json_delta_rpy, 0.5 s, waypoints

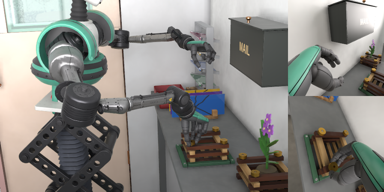R 453 -184 88, -1 0 -100, 58 81 -1, 17, tips 15 29 124, 24 63 126, 6 61 125, -10 42 56, -22 42 51. L 519 170 291, 11 -70 -71, -85 30 -43, 32, tips 15 -23 124, 24 -71 125, 6 -70 125, -10 -40 66, -21 -39 59. Base. Camera 402 -1432 641, -8 95 -29, 100 7 -4

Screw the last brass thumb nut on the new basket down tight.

{"right": {"position": {"x": -1.4, "y": -1.7, "z": -0.5}, "rotation": {"roll": -0.2, "pitch": -0.4, "yaw": -58.0}, "grip": 0.03, "thumb": {"thumb_x": 3.5, "thumb_y": 11.0, "thumb_z": -3.0}, "index": {"index_x": -1.1, "index_y": -7.3, "index_z": -2.3}, "middle": {"middle_x": -0.3, "middle_y": -5.4, "middle_z": -2.1}, "ring": {"ring_x": -0.2, "ring_y": 0.2, "ring_z": -0.4}, "little": {"little_x": 0.0, "little_y": 0.0, "little_z": -1.0}}, "left": {"position": {"x": 0.4, "y": -0.1, "z": 0.0}, "thumb": {"thumb_x": -0.2, "thumb_y": 0.2, "thumb_z": 0.0}, "index": {"index_x": -0.1, "index_y": 0.4, "index_z": -0.4}, "middle": {"middle_x": 0.0, "middle_y": 0.4, "middle_z": 0.1}, "ring": {"ring_x": 0.0, "ring_y": 0.1, "ring_z": -0.1}, "little": {"little_x": 0.6, "little_y": -0.1, "little_z": -0.7}}, "base": {"forward": -0.1, "left": -0.2, "turn_left": 0.0}}
